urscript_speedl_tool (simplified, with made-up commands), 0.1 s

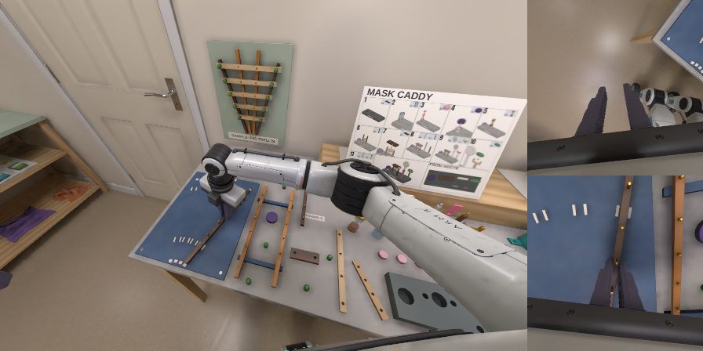R -129 523 332, -9 99 5, 85 10 -51, 11. L -483 350 79, 0 100 0, 87 0 49, 30. Base. Head -7 45. Camera 548, 0 71 71, 100 0 0

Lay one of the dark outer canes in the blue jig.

right: speedl(in_tool([0.002, -0.011, 0.007, -0.33, 0.02, 0.00]), a=5)
right: rq_move(255)
left: speedl(in_tool([0.000, 0.000, 0.000, 0.00, 0.00, 0.00]), a=5)
left: rq_move(195)
set_base([0.000, 0.000, 0.00])
set_head([0.00, 0.00])
